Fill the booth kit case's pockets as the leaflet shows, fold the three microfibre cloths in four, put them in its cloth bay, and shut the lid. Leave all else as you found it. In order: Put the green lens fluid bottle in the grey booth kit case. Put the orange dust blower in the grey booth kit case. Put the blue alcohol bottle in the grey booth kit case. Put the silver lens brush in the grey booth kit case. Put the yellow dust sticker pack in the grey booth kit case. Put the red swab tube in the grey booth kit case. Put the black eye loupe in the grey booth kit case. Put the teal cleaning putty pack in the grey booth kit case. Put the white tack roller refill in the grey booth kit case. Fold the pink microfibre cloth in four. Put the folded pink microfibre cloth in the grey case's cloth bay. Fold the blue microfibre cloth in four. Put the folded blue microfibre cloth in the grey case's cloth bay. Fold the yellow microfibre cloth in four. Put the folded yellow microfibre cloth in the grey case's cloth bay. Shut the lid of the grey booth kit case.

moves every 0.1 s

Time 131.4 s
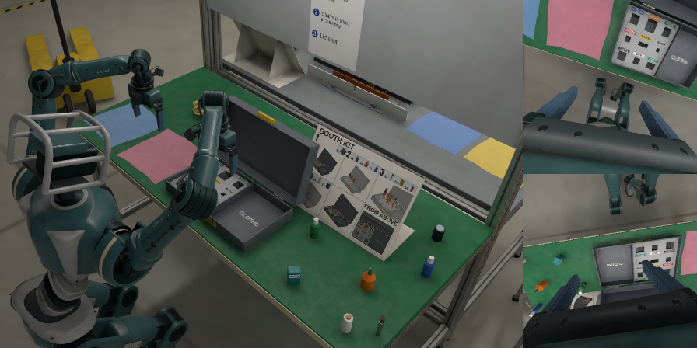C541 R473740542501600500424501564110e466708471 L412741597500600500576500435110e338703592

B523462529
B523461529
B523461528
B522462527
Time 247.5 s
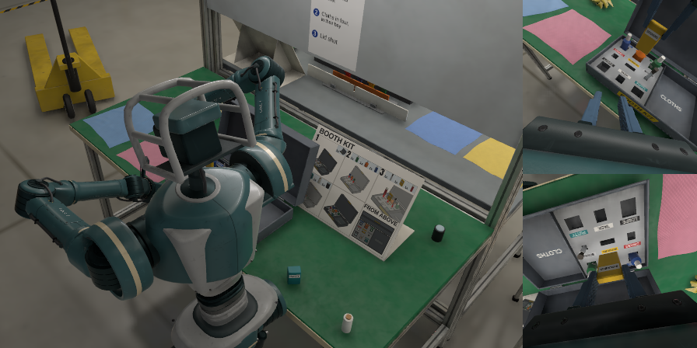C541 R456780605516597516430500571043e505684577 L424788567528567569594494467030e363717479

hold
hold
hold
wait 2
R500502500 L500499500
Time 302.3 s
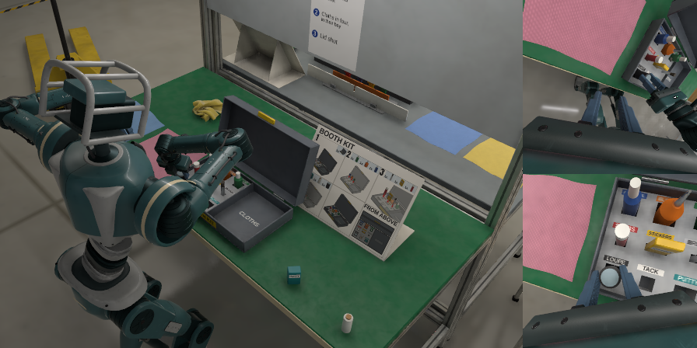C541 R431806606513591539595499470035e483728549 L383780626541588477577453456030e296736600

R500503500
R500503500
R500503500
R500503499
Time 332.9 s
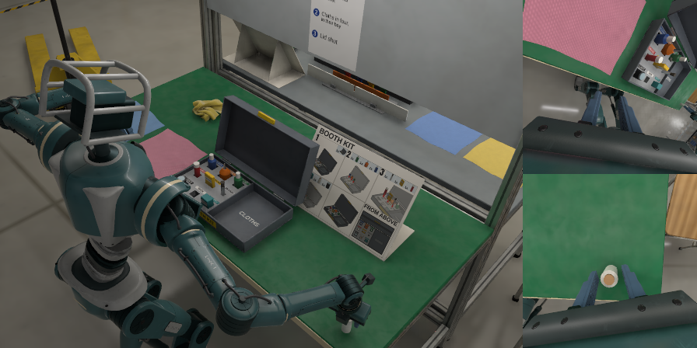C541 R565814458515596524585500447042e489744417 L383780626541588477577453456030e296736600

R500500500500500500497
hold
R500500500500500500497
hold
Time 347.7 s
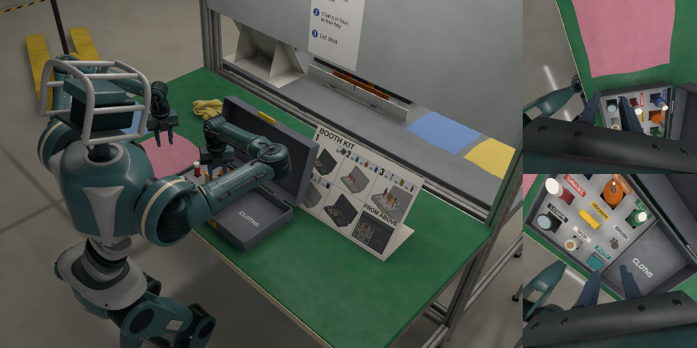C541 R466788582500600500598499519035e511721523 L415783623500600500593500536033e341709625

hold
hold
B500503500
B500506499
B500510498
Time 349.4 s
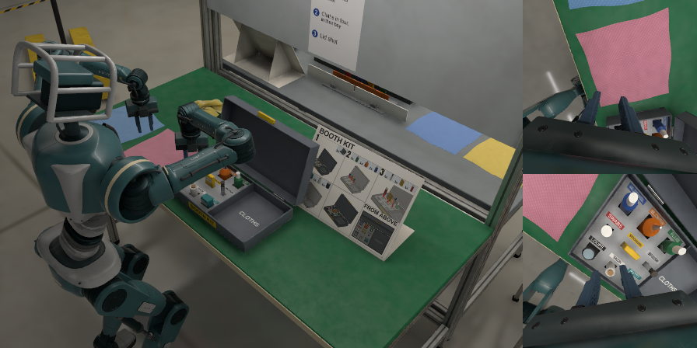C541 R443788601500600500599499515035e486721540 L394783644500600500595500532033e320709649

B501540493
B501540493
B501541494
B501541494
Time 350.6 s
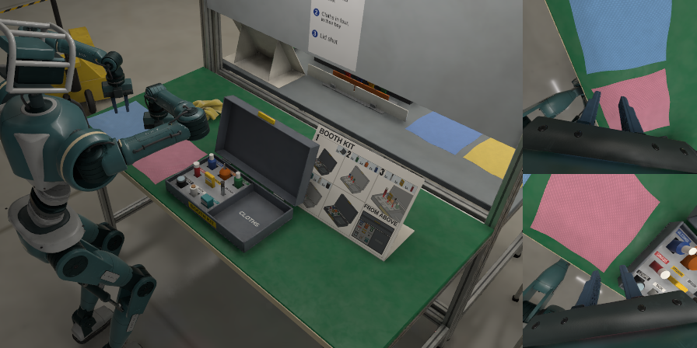C541 R410788631500600500600499509035e451721567 L363783677500600500596500526033e291709685

L500500499 B501530495
B500528496
B500525496
B500522496
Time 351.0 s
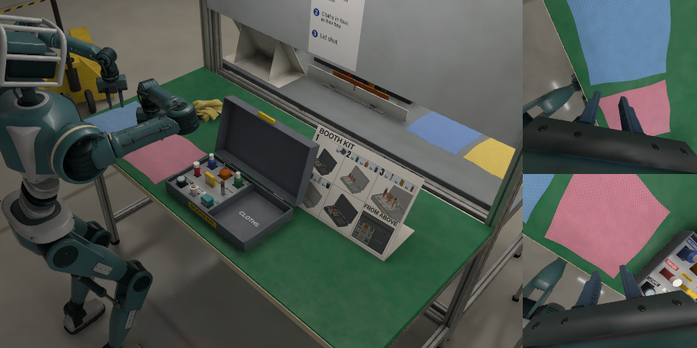C541 R403788638501600500600499508035e442721574 L357783684500600500597500525033e285709694

B501520497
B501517497
B500513498
B500510498
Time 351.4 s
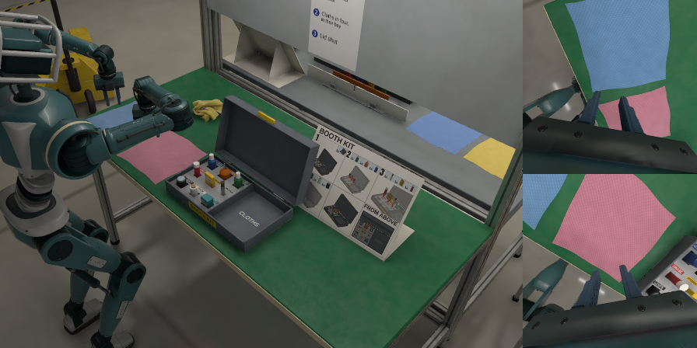C541 R399788642501600500600499507035e437721578 L353783689500600499597500524033e281709700

B500506499
B500503500
hold
hold
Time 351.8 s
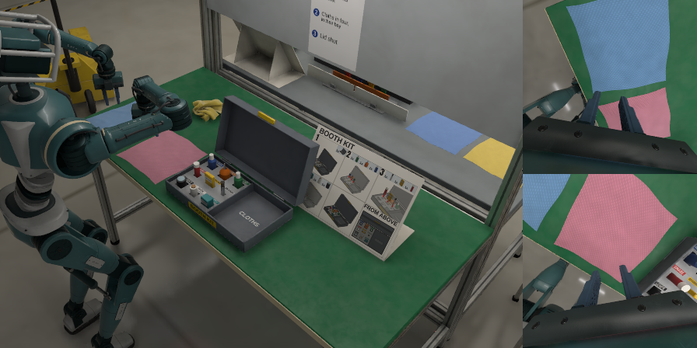C541 R398788643501600500600499507035e436721580 L352783690500600500597500524033e280709701

hold
hold
R503501501500498500500 L504501501500499500500
R507502502500496500500 L509503501500497500500
R514504504500493500500 L517506502500494500500
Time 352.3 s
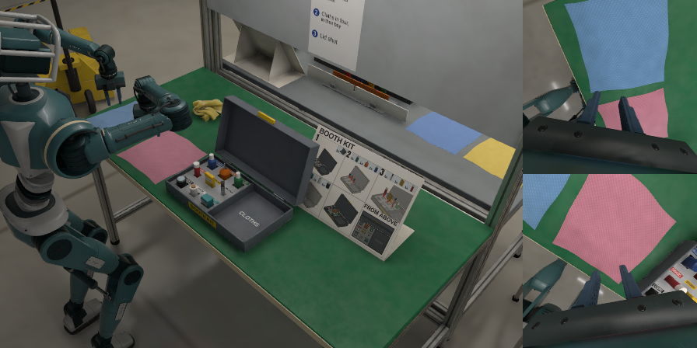C541 R400789644500600500599500511035e436722579 L355784690500600500596500527033e281709701

R521505506500490500500 L524508503500491500500
R526506508500487500500 L531510504500489500500
R529507508500485500500 L535511504500488500500
R530507508500484500500 L536512504501487500500
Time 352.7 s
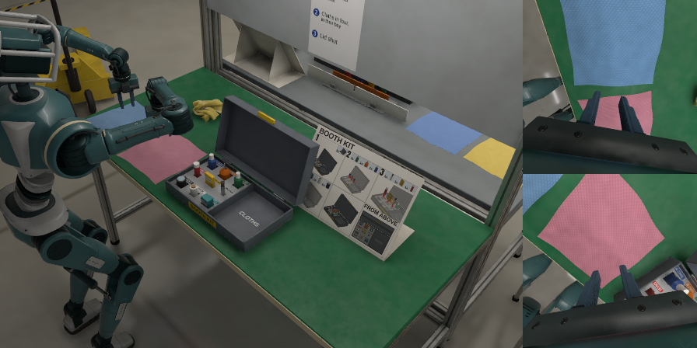C541 R411791647500600500595500530035e437724578 L368788692500600499591500542033e294710701

R531507509501484500500 L536512504501487500500
R530507509501484500500 L537511504500487500500
R530508509500484500500 L537511505500487500500e536506491
R529509509500485500500 L535513505501488500500
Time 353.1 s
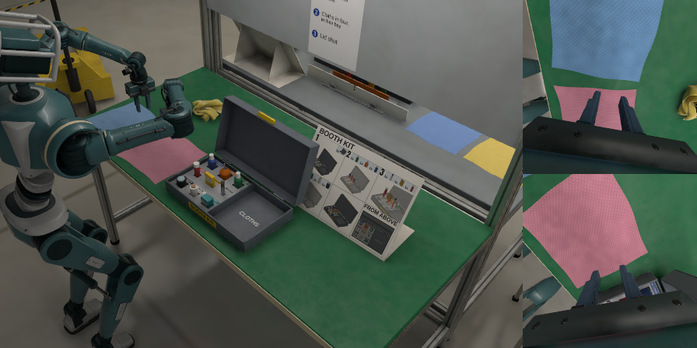C541 R422794650500600500587500549035e438727578 L381793693499600499582501557033e310714699

R527511509500487500500 L532514504501489499500
R524514509500489499500 L527516503500491499500
R521516510501491499497 L523518503500493499500
R519520510501493500500 L520521503500494500500
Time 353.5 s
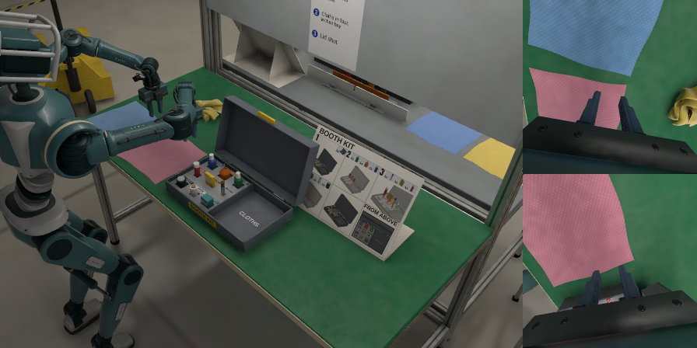C541 R433800654500600500578500563033e436731581 L393799695500600500574501568033e322719695

R517521509500495500500 L518521503501495500500
R515520508500496500500 L515519502501496500500
R512517508501496499500 L513517502500496499500
R509512505 L509512501500497499500
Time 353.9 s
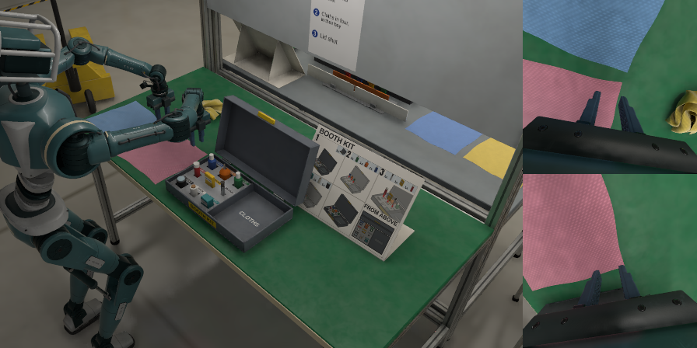C541 R440808658500600500573500568032e434737585 L400808696500600500568500573033e329726692

R506507503500499500500 L506507501
R503503502
L501501501
hold
hold
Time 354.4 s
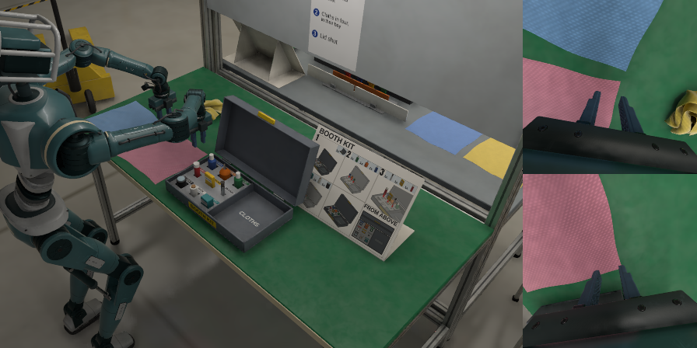C541 R441810659500600500573500568032e433738586 L401810696500600500568500573033e331728691

R500507499 L499507500
R500514499 L499514500
R500518499 L500518500
R500518499 L500518500
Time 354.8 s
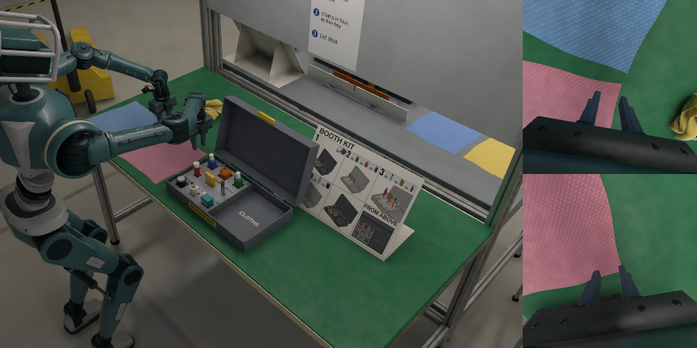C541 R441814659500600500573500569032e433740587 L401814696500600500568500573033e331730690

R501518499 L500518500
R501517499 L499517500
R500512499 L500512500
R500507500 L500507500
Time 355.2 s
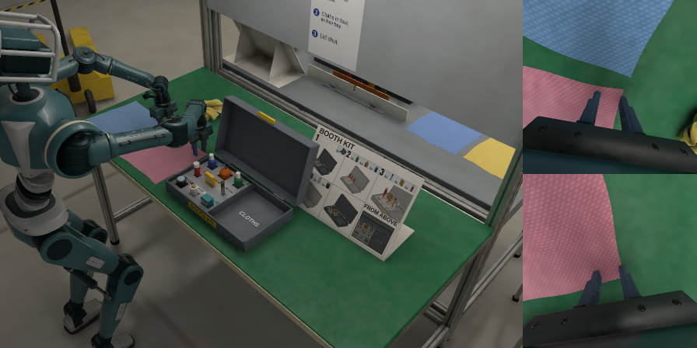C541 R441821658500600500573501568032e432744587 L401821696500600500568500573033e332735690

R500504500 L500504500
R500504500 L500503500
R500504500 L500504500
R500504500 L500504500
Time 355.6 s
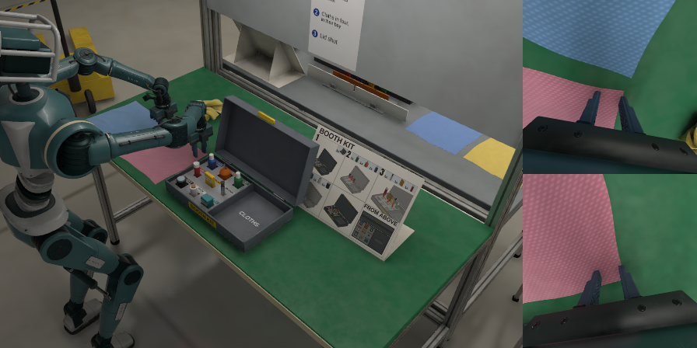C541 R441822658500600500573500569032e431745588 L401822696500600500568500573033e333736689

hold
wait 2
L500502500
L500503500
L500502500500500500497
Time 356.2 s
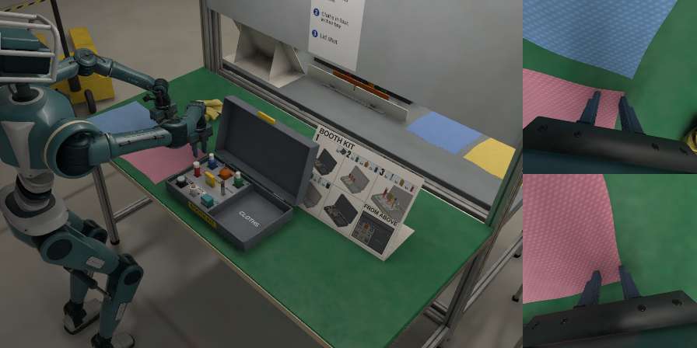C541 R441822658500600500573500568032e431745588 L401823696500600500568500573033e333736689

L500502500500500501496
L500502500500500501509
hold
hold
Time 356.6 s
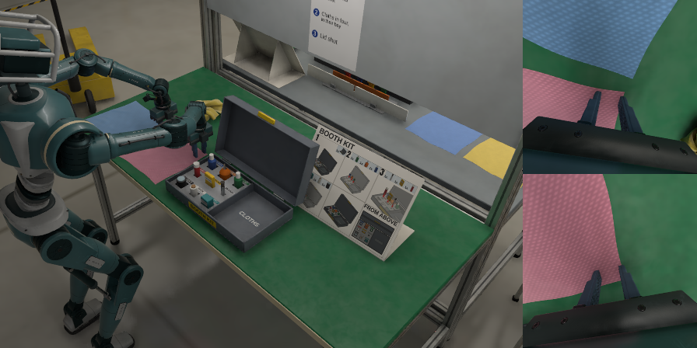C541 R441822658500600500573500568032e431745588 L401823696500600500568500573032e333736689

hold
hold
R500503500500500500494 L500502500500500500495
hold
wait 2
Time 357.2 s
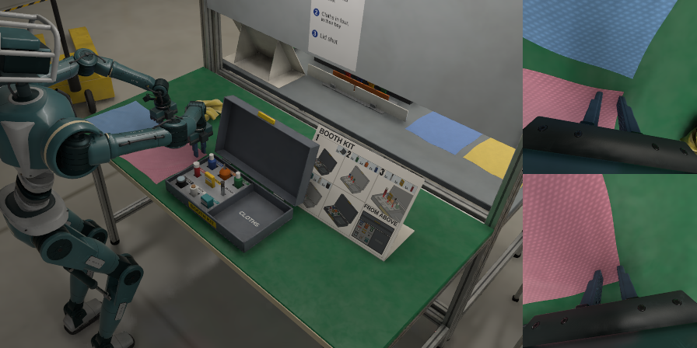C541 R441822658500600500573500568027e431745588 L401823696500600500568500573027e333736689

R500503499500500500496 L500502500500500500495
hold
hold
hold
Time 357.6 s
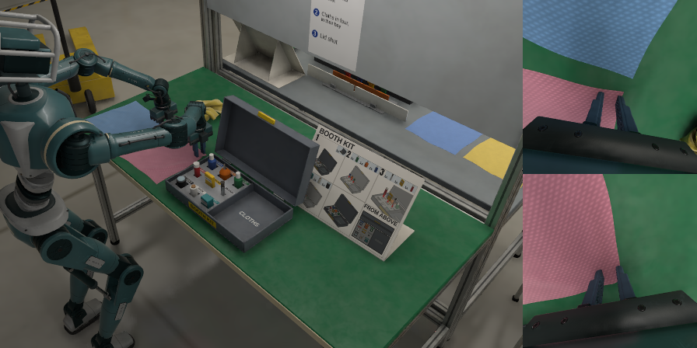C541 R441822658501600500573499568023e431745587 L401823696500600500568500573022e333736689

R500503500499500501494 L500502500499500500495
hold
hold
hold
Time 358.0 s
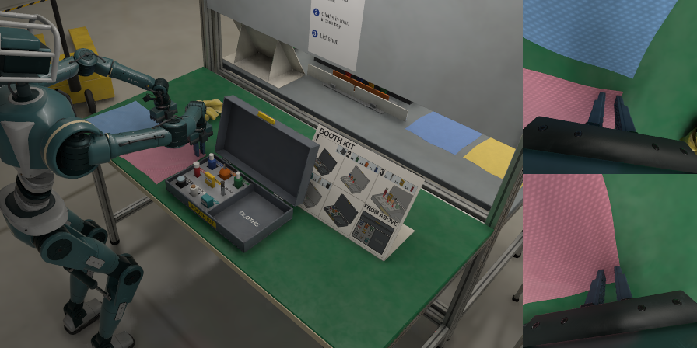C541 R441822658500600500573500568017e431745588 L401823696500600500568500573017e333736689

R500503499500500500496 L500502500500500500496
hold
hold
hold
R499503499500500500496 L500502500500500501496
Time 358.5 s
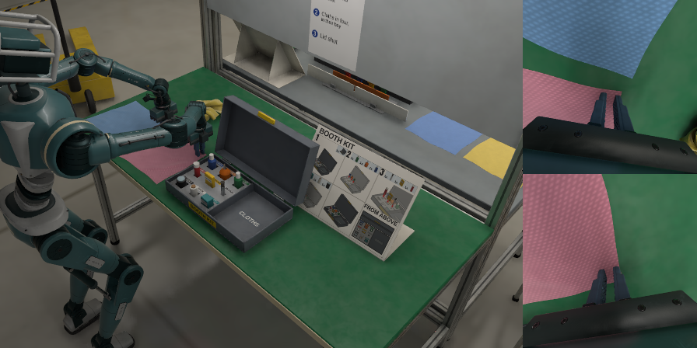C541 R441822658500600500573500568013e431745588 L401823696500600500568500573014e333736689

hold
hold
R500503499499500501500
hold
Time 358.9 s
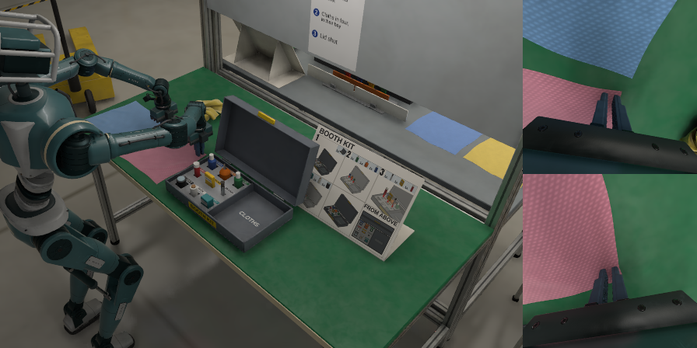C541 R441822658501600500573499569009e431745587 L401823696500600500568500573010e333736689

hold
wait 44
R499503499500500500497 L500502500500500500497
hold
hold
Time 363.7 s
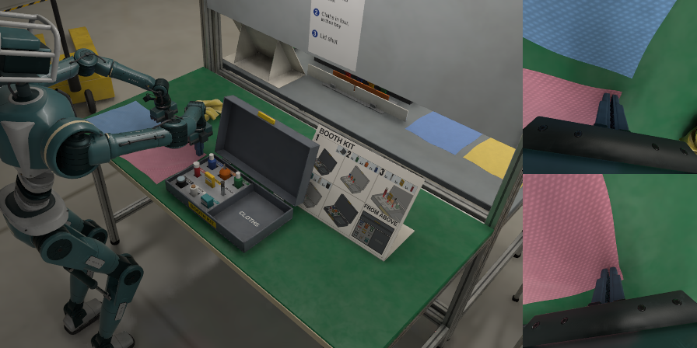C541 R441822658501600500573499569003e431745587 L401823696500600500568500573003e333736689

R500503500499500501504 L499502500500500500504
R500503500499500501497 L499502500500500500497
hold
hold
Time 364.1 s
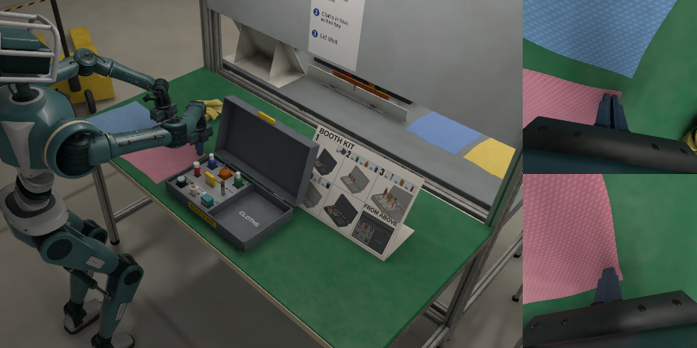C541 R441822658500600500573500569000e431745588 L401823696500600500568499574003e333736689

R500503499500500500500 L499502500500500501504
L500502500500500501490
hold
hold
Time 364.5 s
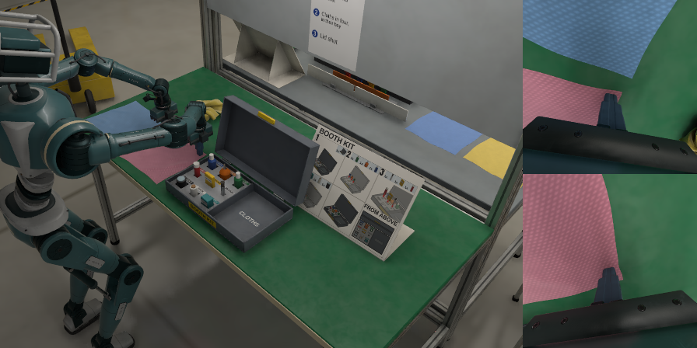C541 R441822658500600500573500569000e431745588 L401823696500600500568500574000e333736689

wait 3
R499498499 L499498500
R499494499500500501516 L499493500499500500516
R498493498 L499493499
R497495497500500500533 L498495496500500500533
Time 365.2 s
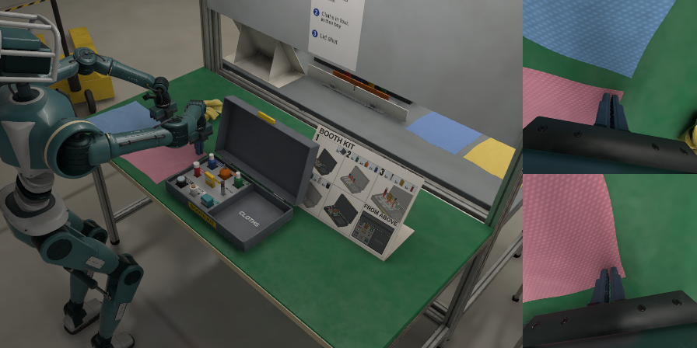C541 R441821658500600500573500569009e432744587 L401821696500600500568500574008e332735690

R496498496 L497498495
R496499496500500500531 L496499496500500500533
R496499496 L496499496
R497499496500500500530 L497499496500500500531
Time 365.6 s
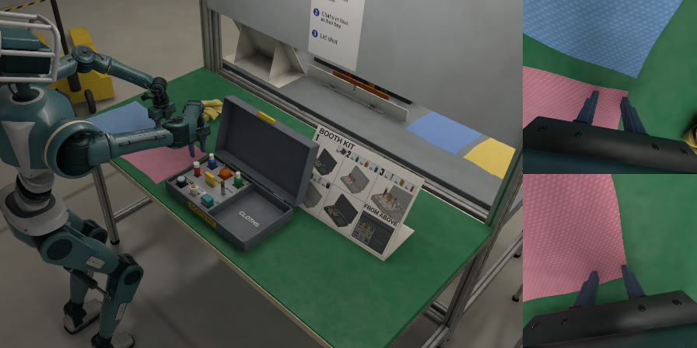C541 R439820656500600500573500569045e433743585 L399821694500600500568500573044e331733691

R496499496 L497499496
R497499497 L496499496
R498499498
hold
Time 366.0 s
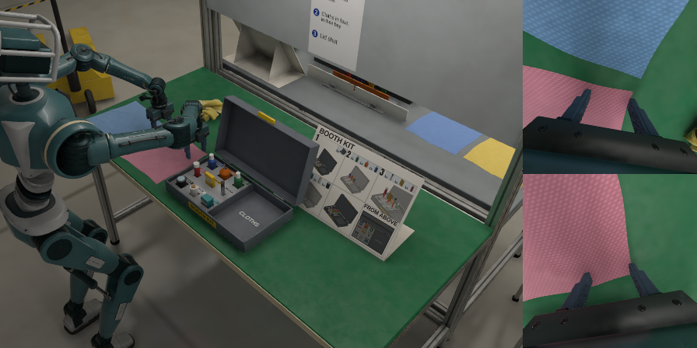C541 R438820655500600500573500569066e434743583 L398820692500600500568500574066e330732691

hold
hold
R499502500 L500502499
R499503500 L500504499
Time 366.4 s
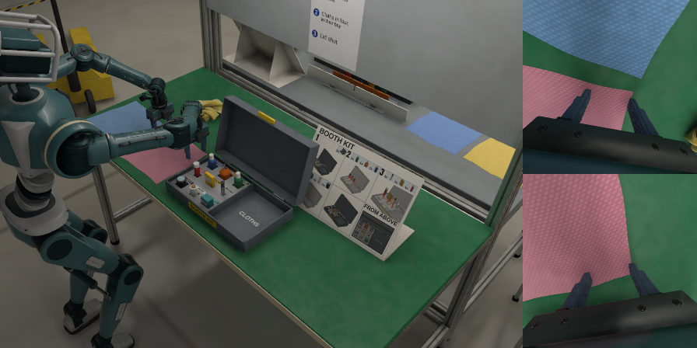C541 R437820655500600500573500569066e434743583 L398821692500600500568500573066e330732691

R500504500 L500505499
R500504500 L500505499
R500505500 L500505499
R500504500 L500504500
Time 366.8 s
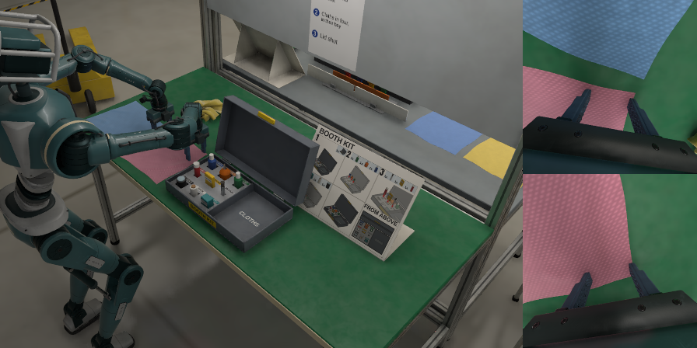C541 R438822655500600500573500569066e434744584 L398823692500600500568500573066e331734691

R500504500 L499504501
R500504500 L499503500
L500502500
hold
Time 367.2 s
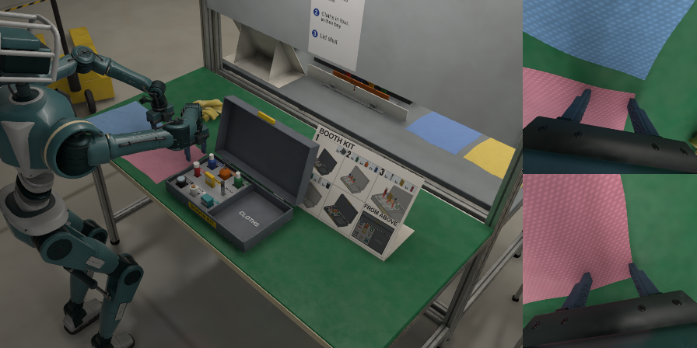C541 R438822655500600500573500569066e434744584 L398823692500600500568500573066e331734691

hold
R500502500500500500494 L500502500500500500494
hold
R500502500499500501497
hold
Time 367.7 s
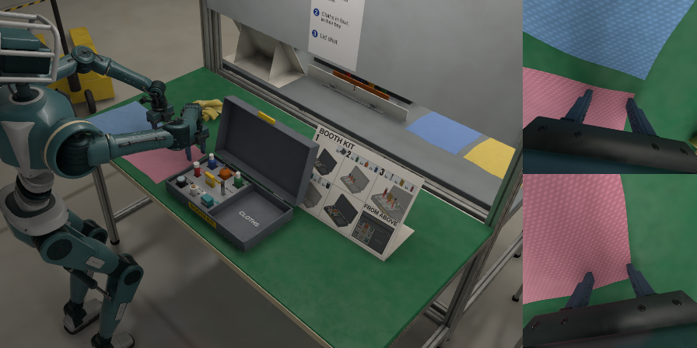C541 R438823655500600500573500569058e433744584 L398823692500600500568500574060e331734691

hold
R499502499500500500500
R499502499500500500495 L500502501500500500494
hold
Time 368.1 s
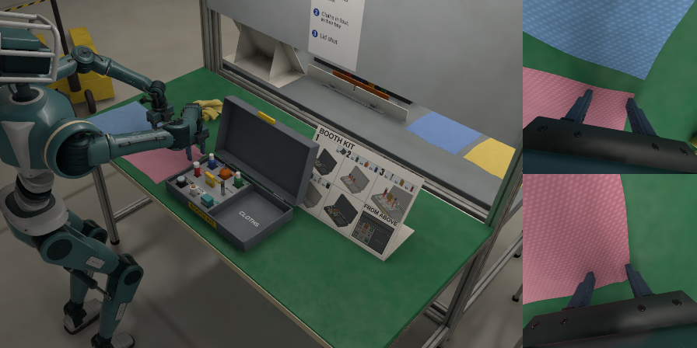C541 R438823655500600500573499569054e434744584 L398823692500600500568500574057e331734691

R500502500
hold
R500502500500500501494 L500502500500500500494
hold
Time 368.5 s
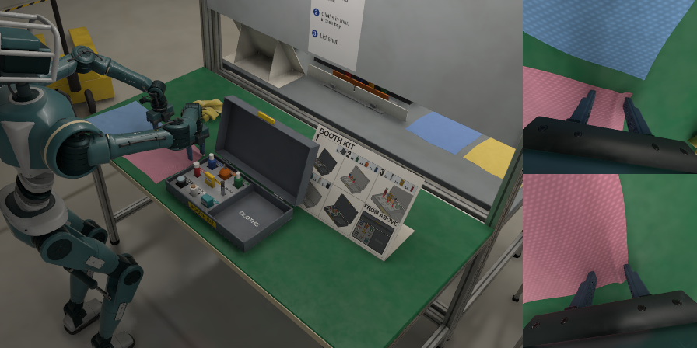C541 R438823655500600500573500569048e434744584 L398823692500600500568500574049e331734691

L500502501500500500497
R499502499499500500500
R499502499499500500494 L500502500500500500495
hold
